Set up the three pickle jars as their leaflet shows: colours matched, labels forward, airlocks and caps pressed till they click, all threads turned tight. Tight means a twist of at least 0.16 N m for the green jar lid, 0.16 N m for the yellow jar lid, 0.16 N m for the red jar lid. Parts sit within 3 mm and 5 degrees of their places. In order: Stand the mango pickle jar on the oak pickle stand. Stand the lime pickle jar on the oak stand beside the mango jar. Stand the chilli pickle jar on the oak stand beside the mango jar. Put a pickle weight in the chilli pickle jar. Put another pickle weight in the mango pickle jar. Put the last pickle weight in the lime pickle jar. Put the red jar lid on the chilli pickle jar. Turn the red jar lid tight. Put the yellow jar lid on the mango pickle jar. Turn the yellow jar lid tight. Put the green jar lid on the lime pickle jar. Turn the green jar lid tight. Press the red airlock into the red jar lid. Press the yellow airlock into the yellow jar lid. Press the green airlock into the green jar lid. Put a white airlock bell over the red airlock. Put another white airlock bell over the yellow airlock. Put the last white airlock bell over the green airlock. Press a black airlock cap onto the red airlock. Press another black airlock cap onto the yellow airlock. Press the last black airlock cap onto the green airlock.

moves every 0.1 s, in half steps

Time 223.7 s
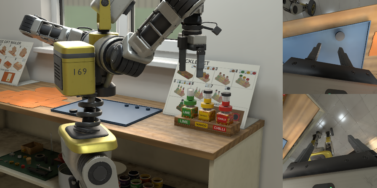C513 R538566608500600500537500407110e525503537 L424626763500600500446500584055e381536717

L443530521e494512494
L469526511e499510503
L490516503501500502500e499508503
Le501502502
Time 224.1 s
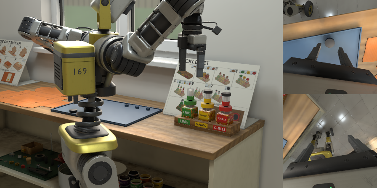C513 R538566608500600500537500407110e525502537 L415631766500600500446500584055e380538716

hold
hold
L500508500
L500522500
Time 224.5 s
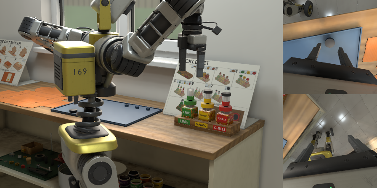C513 R538566608500600500537500407110e525503537 L416632766500600500446500584055e381538716

L500538500
L500548500
L500542500
L500528500
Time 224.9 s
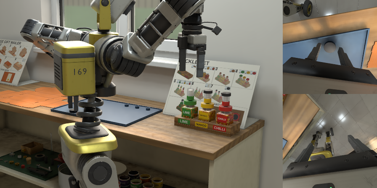C513 R538566608500600500537500407110e525503537 L416641766500600500446500584055e382541720

L500512500e499510503
hold
L500500500
hold
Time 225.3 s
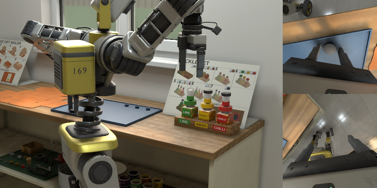C513 R538566608500600500537500407110e526502537 L416642766500600500446500584055e382542721

L500500500500500500471
hold
hold
hold
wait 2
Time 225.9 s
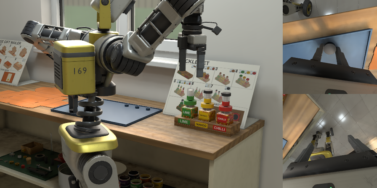C513 R538566608500600500537500407110e526502537 L416642766500600500446500584038e382542721

L500484500
L504468500
L521458493
L547454485
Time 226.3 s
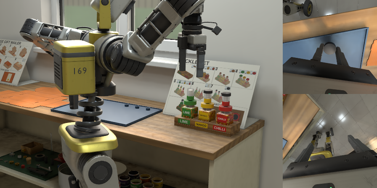C513 R538566608500600500537500407110e525502537 L418636766500600500446500584038e382539719

L578454476e507488508
L604454468e517498525
L615458464e522504538
L619462462e532510553
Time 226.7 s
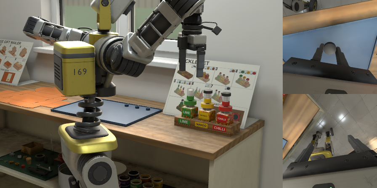C513 R538566608500600500537500407110e525502537 L438626759499600500446499584038e385538724

L622464463e540518562
L620464464e550524568
L620464464
L619466462
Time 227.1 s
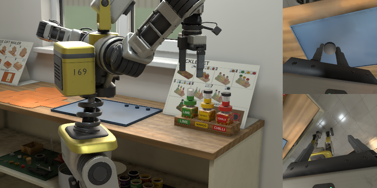C513 R538566608500600500537500407110e525503537 L464618750500600500446500584038e396543738

L621466461
L622464463
L620464464
L622464463
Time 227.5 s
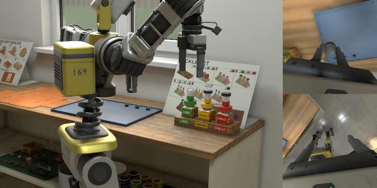C513 R538566608500600500537500407110e525503537 L490610742500600500446500584038e420550753

L622464463e635518538
L621464461
L621464461
L621466461
